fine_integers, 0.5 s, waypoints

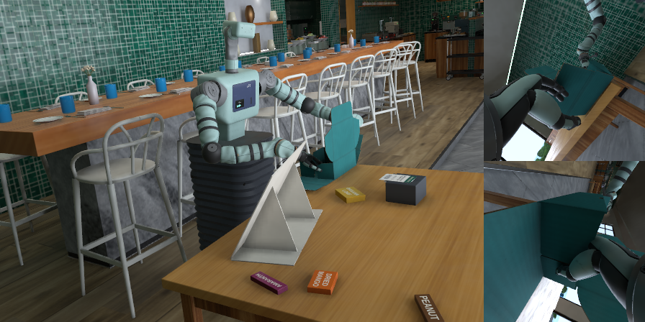R 544 -98 42, 79 5 -62, -6 100 0, 0, tips 10 34 104, 18 43 105, 4 44 105. L 503 279 74, 35 -64 -68, -1 73 -69, 42, tips 12 -12 105, 18 -67 105, 4 -67 105. Base. Camera 1487 -1826 642, -60 76 -26, 80 60 -10
54399,-9798,4221,-692,22329,378,0,1019,3430,10372,1804,4282,10541,372,4417,10456,50307,27940,7351,-1966,26041,-10362,4235,1239,-1192,10466,1774,-6676,10511,365,-6699,10504,0,0,0

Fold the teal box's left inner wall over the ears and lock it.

54515,-9872,3681,-729,22209,300,0,1816,6957,8168,1464,1806,9049,414,3393,9873,53621,18943,9145,-3005,26487,-11701,4200,1196,-1173,10383,1771,-6693,10512,368,-6671,10500,12,-3,-2
